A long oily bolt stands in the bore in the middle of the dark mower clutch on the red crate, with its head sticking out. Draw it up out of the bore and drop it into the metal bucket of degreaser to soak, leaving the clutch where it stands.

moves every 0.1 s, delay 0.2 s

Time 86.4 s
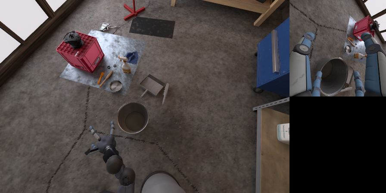C569 R436681261449569552562488577150t500414647i586500647m500586647r414500647e481637168

hold
R500500506500500496500t500504500i496500500m500496500r504500500
R499499515499499490500t500507500i493500500m500493500r507500500
R498497524498499486500t500510500i490500500m500490500r510500500
R498495529498499483500t500510500i490500500m500490500r510500500
R497495526497498483500t500509500i490500500m500490500r510500500
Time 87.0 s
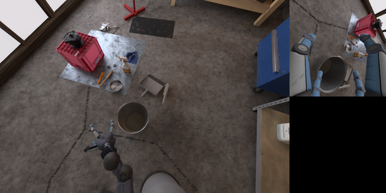C569 R436681265455574550560483578144t500420647i580500647m500580647r420500647e483637172

R498494522497497486500t500507500i489500500m500489500r511500500
R500492522497497487500t500505500i489500500m500489500r511500500
R502491523496497487500t500505500i489500500m500489500r511500500e487501533
R500489525494495488500t500506500i489500500m500489500r511500500e483498536
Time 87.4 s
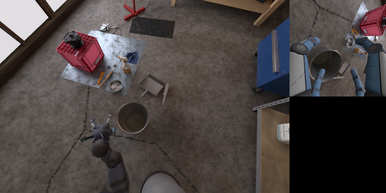C569 R435679276471584546552473581120t500431647i567500647m500567647r433500647e483640188

R500488523492493489500t500507500i489500500m500489500r511500500
R503485525492493490500t500508500i489500500m500489500r511500500
R505486521494494492500t500509500i490500500m500490500r510500500
R502492511496497496500t500509500i495500500m500495500r505500500
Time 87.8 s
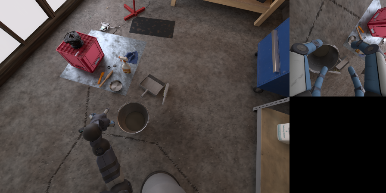C569 R436675285482592536541473587100t500438647i554500647m500554647r446500647e476640204

R501498502t500509500i496500500m500496500r504500500
Rt500504500
Rt500505500
Rt500502499i497500499m500497499r503500499
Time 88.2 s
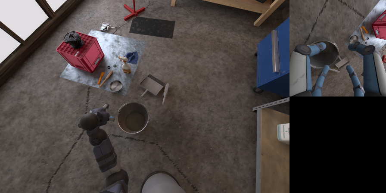C569 R436672289486594531536476590082t500449647i547500647m500547647r453500647e472637214

Rt500507499i490500498m500490498r510500498 B503502500
Rt500502500i500500499m500500499r500500499 B506505501
Rt500501500i502500500m500502500r498500500 B510509502
Ri505500501m500505501r495500501 B514513502
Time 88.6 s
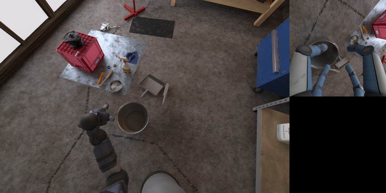C569 R437672289486594531536476590071t500454646i541500646m500541646r458500646e472637213

B519516502
B523519503
B526522504
B529525504
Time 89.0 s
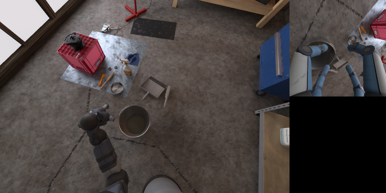C569 R437672289486594531536476590076t500454646i546500647m500546647r454500647e473637212

B533528504
B536531505
B539534505
B542536506
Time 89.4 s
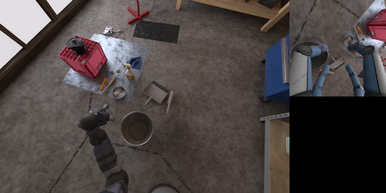C569 R437672289486594531536476590076t500454646i546500647m500546647r454500647e473637211

B544538506
B547540507
B549542507
B551544507
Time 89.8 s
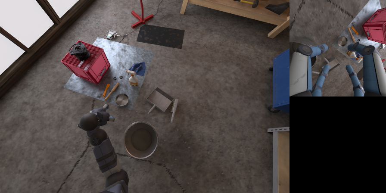C569 R437672289486594531536476590076t500454646i546500647m500546647r454500647e473637210

B553546507
B554547507
B555548507
B556549508
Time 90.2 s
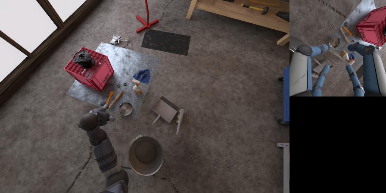C569 R437672289486594531536476590076t500454646i546500647m500546647r454500647e473637210

B557549508
B558549508
B558549508
B557550508
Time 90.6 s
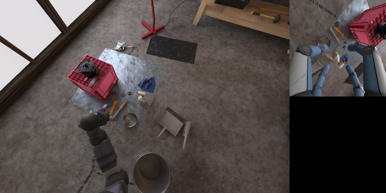C568 R436672289486594531536476590076t500454646i546500647m500546647r454500647e473637209

B556549508
B555548507
B555547507
B554546507
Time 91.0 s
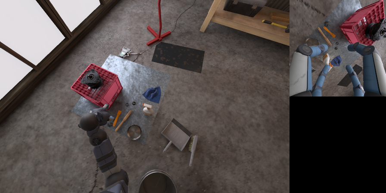C568 R436672289486594531536476590076t500454646i546500647m500546647r454500647e473637210

B552545507
B550543507
B548541507
B545539507
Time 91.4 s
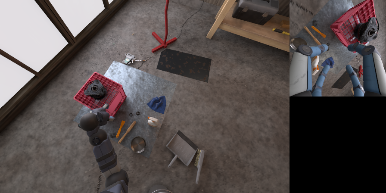C568 R437672289486594531536476590076t500454646i546500647m500546647r454500647e473637210

B543537506
B540535505
B537532505
B534529505
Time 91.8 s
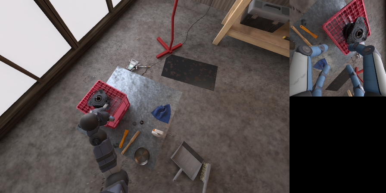C569 R436672289486594531536476590076t500454646i546500647m500546647r454500647e473637211

B531526504
B527524503
B524521503
B520517503
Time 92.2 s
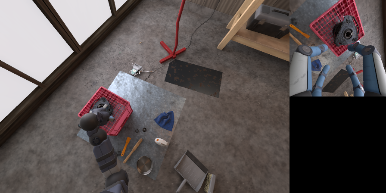C568 R437672289486594531536476590076t500454646i546500647m500546647r454500647e473637211

B516513503
B512510502
B508507501
B504504500
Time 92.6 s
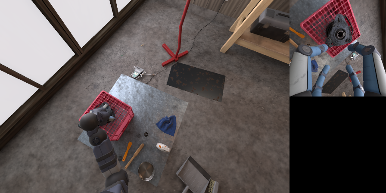C568 R437672289486594531536476590076t500454646i546500647m500546647r454500647e472637213

hold
hold
hold
hold
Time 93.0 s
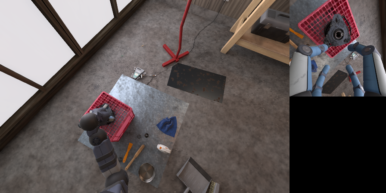C569 R437672289486594531536476590076t500454646i546500647m500546647r454500647e472637213

R499501501
R492509503t500504500i496500500m500496500r504500500
R484517505499499501500t500507500i493500500m500493500r507500500
R478524508499499502500t500510500i489500500m500489500r511500500
R476528509t500511500i488500500m500488500r512500500
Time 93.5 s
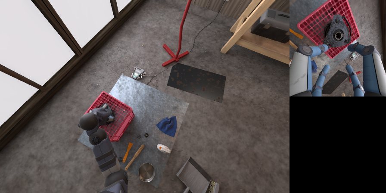C569 R434675290486594531536476590073t500456646i544500647m500544647r456500647e472637214

R478529508500500501500t500502499i496500499m500496499r504500499
R481526508t500510497i486500495m500486495r514500495
R485523507501500501500t500502500i498500500m500498500r502500500
R490518505t500502501i498500501m500498501r502500501
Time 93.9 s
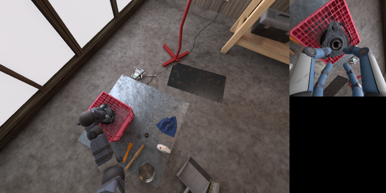C568 R425687294484594529536478591053t500465646i534500646m500534646r466500646e468636217

R497511503500500501500i501500501m500501501r499500501
Rt500510497i486500495m500486495r514500495
Rt500500501i500500501m500500501r500500501
Rt500503500i497500500m500497500r503500500
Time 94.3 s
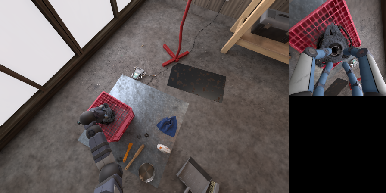C569 R422693296483594529536478591046t500468646i530500646m500530646r470500646e466635219

R499501501t500497502i505500503m500505503r495500503
R496506506496500498500t500503500i499500501m500499501r501500501
R493511510492500495500t500504500i498500501m500498501r502500501
R492513511491500495500t500501500i499500500m500499500r501500500
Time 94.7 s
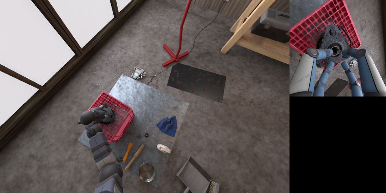C569 R421694296483594529536479591039t500471646i527500646m500527646r473500646e466635220

R495515506492500495500t500504499i494500498m500494498r506500498
R499514502494500496500t500501500i499500500m500499500r501500500
R499511501495500497500t500502499i497500499m500497499r503500499
R500507500t500506498i491500497m500491497r509500497
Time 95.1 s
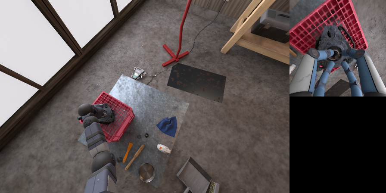C569 R419700299490598517534487593032t500475646i523500646m500523646r477500646e459629231

R501505500t500500501i501500501m500501501r499500501
Rt500501500i499500500m500499500r501500500
R500501500t500497501i505500502m500505502r495500502
Rt500499501
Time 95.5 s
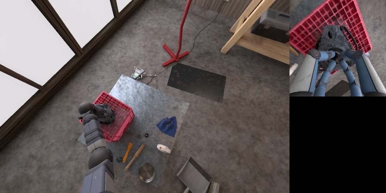C569 R419703299492599514534490593026t500478646i520500645m500520645r480500645e457626234

Rt500500501i501500501m500501501r499500501
Rt500504501i496500501m500496501r504500501
Rt500505500
Rt500505500i495500500m500495500r505500500
Rt500506500i494500500m500494500r506500500
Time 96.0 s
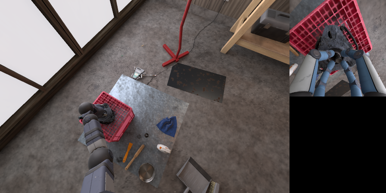C569 R419703299492599514534490593028t500478647i522500647m500522647r478500647e457626234

Rt500505500i494500500m500494500r506500500
Rt500505500i494500500m500494500r506500500
Rm500498499r506500499
Rt500504498i494500497m500494497r506500497
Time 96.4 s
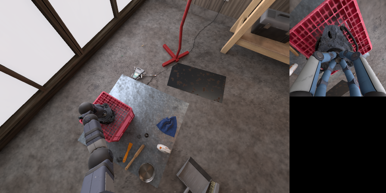C569 R419703299492599514534490593016t500484647i516500647m500516647r484500647e457626234

Rt500508495i487500492m500486492r513500492
Rt500513492i480500488m500480488r519500488
Rm501480489
Ri482502490
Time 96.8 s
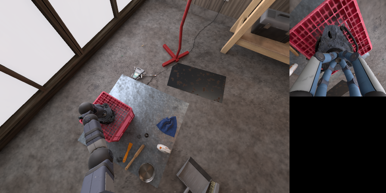C569 R419703299492599514534490593012t500486647i514500647m500515647r486500647e457626234

hold
Rm501482490
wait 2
R500490500
R500479500
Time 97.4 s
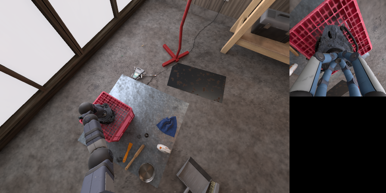C569 R419703299492599514534490593010t500487646i513499646m499513646r488500646e457626234

R500470500
R500463499
R503455495502499501500i482503489m503482490r517499490
R507451488504499502500
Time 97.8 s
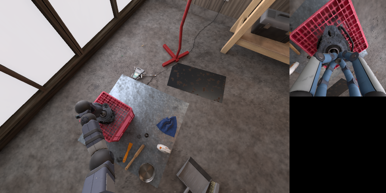C569 R419693299492599514534489593010t500488646i513499646m499513646r488500646e458627233

R515457476505500503500
R520465466506501504500
R525476458505500503500
R527485454504500502500
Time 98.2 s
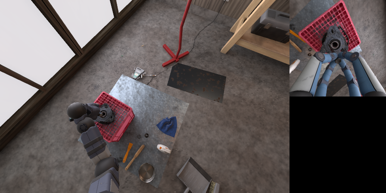C568 R423674292488597521534484593009t500488645i513499646m499513646r488500646e462632226

R528494453503500502500i482504490
R529502452
R529508452
R528511453
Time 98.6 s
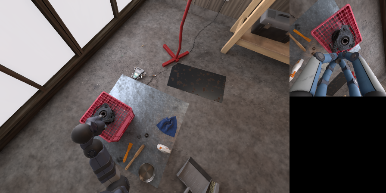C569 R435668273484595527535480592009t500488645i513499646m499513646r488500646e473639207

R527515454
R527518455
R526521457
R524521460
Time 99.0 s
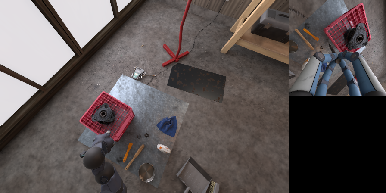C569 R447673253484595527535480592009t500488645i513499646m499513646r488500646e486640185

R520520466
R516516473
R509509485i482505490m504482490r517500491
hold
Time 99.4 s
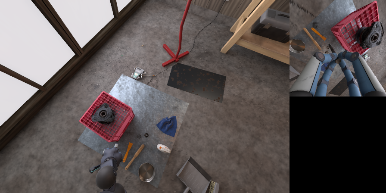C569 R456682237484595527535480592009t500488645i513499646m499513646r488500646e499634165

hold
R499500501
hold
R500500500 B498497500
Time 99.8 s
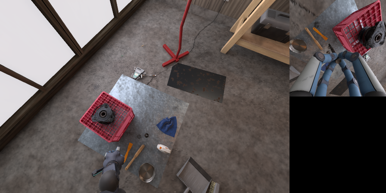C568 R457684234484595527535480592009t500488645i513500646m499513646r488500646e502631160

B495493500
B491487500
Rm505481489 B487482500
B483477500
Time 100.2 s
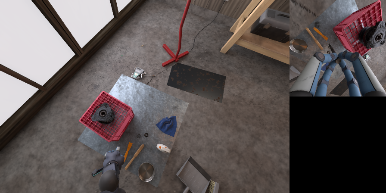C568 R457684234484595527535480592009t500488645i513500646m499513646r488500646e501631161

B479472499
B476468499
B473464500
B470460500
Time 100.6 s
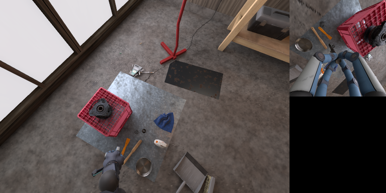C568 R457684234484595527535480592009t500488645i513500646m500513646r488500646e501631162

B468455499
B465452499
B463449499
B461447500
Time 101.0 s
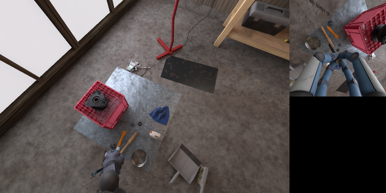C568 R457684234484595527535480592009t500488645i513500646m500513646r488500646e500631163

B459445500
B458443499
B457441499
B457440499
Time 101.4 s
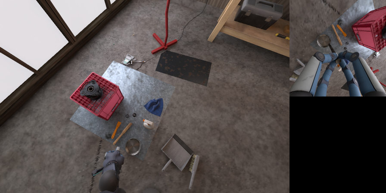C568 R457684234484595527535480592009t500488645i513500646m500513646r488500646e500631164

B456440499
B456441499
B456441500
Rt500510495i482506490r516499491 B457442500
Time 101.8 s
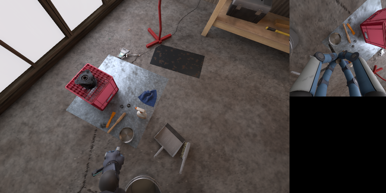C568 R457684234484595527535480592009t500488645i513500646m500513646r488500646e500631164

B458443499
B460445499
B462447499
B464450499
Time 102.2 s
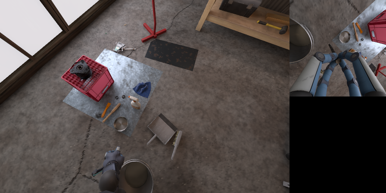C569 R457684234484595527535480592009t500488646i513500646m500513646r488500646e500631164

B466453499
B468457500
B471461500
B474465500
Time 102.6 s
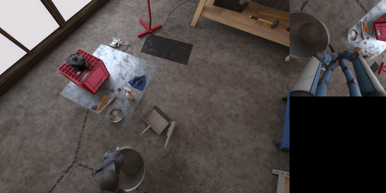C569 R457684234484595527535480592009t500488646i513500646m500513646r488500646e500631163

B477469499
B481474500
B484479500
B488484500
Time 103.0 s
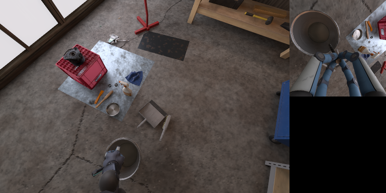C569 R458684234484595527535480592009t500488646i513500646m500513646r488500646e501631162

B492489500
B496494500
hold
hold
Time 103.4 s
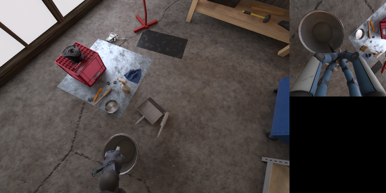C569 R458684234484595527535480592009t500488646i513500646m500513646r488500646e502631161

hold
hold
hold
R500515499
R500531498499500499500
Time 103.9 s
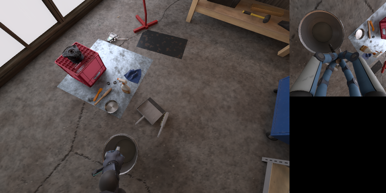C569 R457684234484595527535480592009t500488646i513500646m500513646r488500646e502631161

R501543497498500498500e496501500
R499548498498500499500
R499552498498500499500
R500554498498500499500
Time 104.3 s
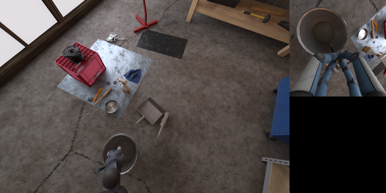C569 R458695234485596525535481592009t500488646i513500646m500513646r488500646e502631161

R500554499498500499500
R500554499498500499500t500509495m506481488
R500554499497500499500
R500554499497500499500
